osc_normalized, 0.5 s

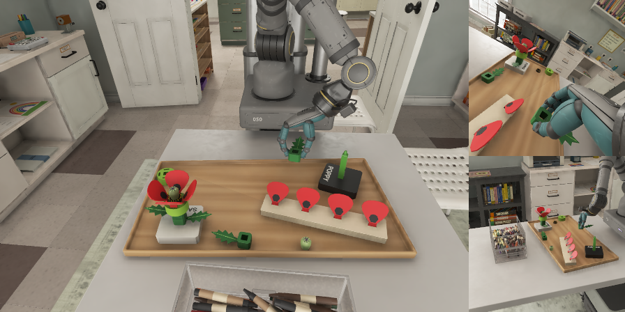R 396 59 123, 26 -5 -96, -21 -98 -1, 23, tips 13 20 104, 18 56 105, 3 56 105. Base. Camera 950 7 518, -80 -13 -59, -13 99 -5

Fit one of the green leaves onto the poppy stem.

[-0.139, 0.595, 0.093, -0.005, 0.008, -0.188, 0.79, 0.000, 0.000, 0.000, 0.000, 0.000, 0.000, 0.000, 0.000, 0.000, 0.000, 0.000, 0.000]
